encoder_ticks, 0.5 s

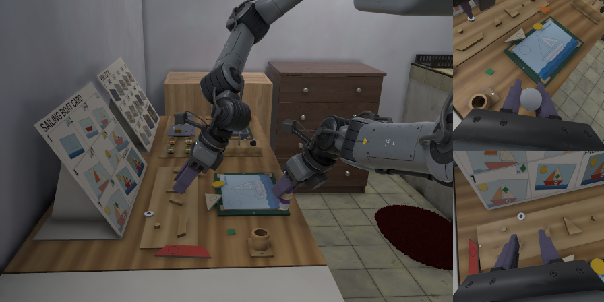R joints 51 25 -97 92 -39 -66 -46, 466 -84 89, 55 -10 -83, -8 -99 6, 39. L joints 17 38 -93 115 14 -46 -151, 231 -24 99, 36 -52 -77, -81 -58 1, 29. Torso joints 616. Base. Camera 423 813 508, -7 -93 -35, -100 6 2
2630,2329,940,3094,1600,1296,1529,39,2236,2475,995,3359,2208,1530,331,29,616,0,0,2048

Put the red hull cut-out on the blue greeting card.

2590,2041,938,2757,1635,1301,1485,39,2235,2476,994,3355,2209,1534,330,16,616,0,0,2048
